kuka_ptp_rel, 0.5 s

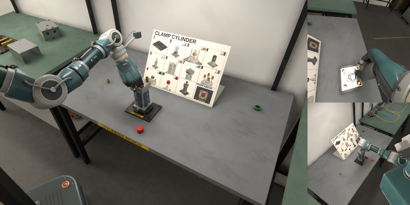R joints 44 7 -43 66 2 -100 132, 653 -95 190, 34 17 -93, -6 -98 -20, 1, tips 13 35 124, 17 56 125, 6 46 63, -10 43 56, -22 42 51. Torso joints 898. Base. Camera 382 -809 771, 31 67 -67, 89 -46 -6

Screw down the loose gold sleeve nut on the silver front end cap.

PTP_REL {A1 -0.61, A2 1.76, A3 -0.59, A4 2.31, A5 1.31, A6 1.75, A7 -4.39}
GRIP(0.0)
SET_thumb({thumb_x -10.3, thumb_y -25.9, thumb_z 14.5})
SET_index({index_x -5.0, index_y 21.7, index_z 12.6})
